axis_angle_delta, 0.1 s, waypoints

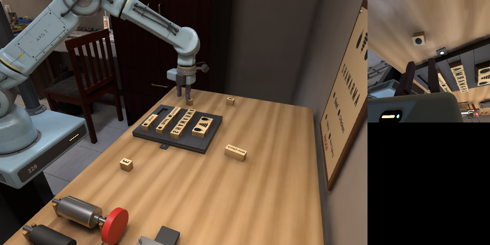R 552 363 58, 0 0 -100, 96 -27 0, 28. Base. Camera 843 -388 449, -32 78 -54, 93 37 -1

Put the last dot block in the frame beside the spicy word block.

position: 0.9 2.0 -0.1; rotation: 0.27 -0.12 -0.95 2.2
base: 0.1 0.0 0.0
